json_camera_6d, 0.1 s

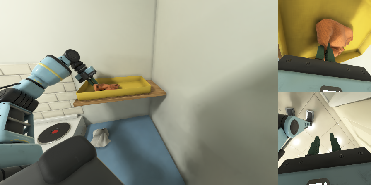R 260 925 206, 0 90 43, 96 11 -24, 32. L -278 -40 613, 47 74 48, 85 -53 -1, 6. Base. Head 36 26. Camera 1473, 0 -90 -44
{"right": {"position": [0.260, 0.925, 0.206], "rotation": [0.263, -0.416, 0.871, 0.965, 0.113, -0.238], "gripper": 0.032}, "left": {"position": [-0.278, -0.040, 0.613], "rotation": [-0.247, -0.415, 0.875, 0.847, -0.532, -0.013], "gripper": 0.006}, "base": [0.000, 0.000, 0.000], "head": [0.621, 0.451]}

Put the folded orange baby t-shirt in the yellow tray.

{"right": {"position": [0.260, 0.925, 0.206], "rotation": [0.263, -0.415, 0.871, 0.965, 0.113, -0.238], "gripper": 0.032}, "left": {"position": [-0.285, -0.036, 0.613], "rotation": [-0.247, -0.420, 0.873, 0.857, -0.515, -0.006], "gripper": 0.004}, "base": [0.000, 0.000, 0.000], "head": [0.620, 0.451]}
